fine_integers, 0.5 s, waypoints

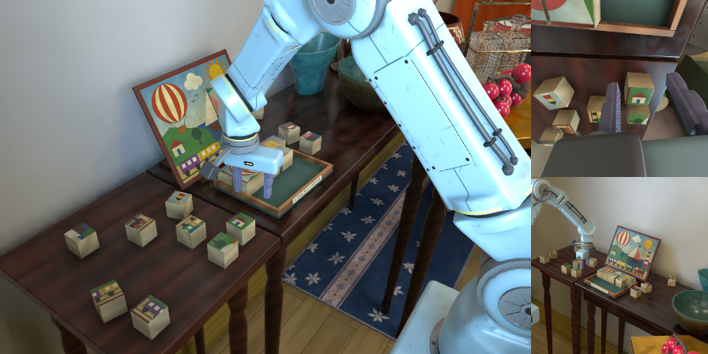R 551 -47 80, 0 0 -100, -96 -27 0, 48. Base. Camera 104 513 595, 47 -68 -57, -82 -58 1
55094,-4725,8046,24996,-18972,-33,4849,0,0,0

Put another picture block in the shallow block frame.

54037,-384,6554,21859,-22501,-128,4849,13,1,1
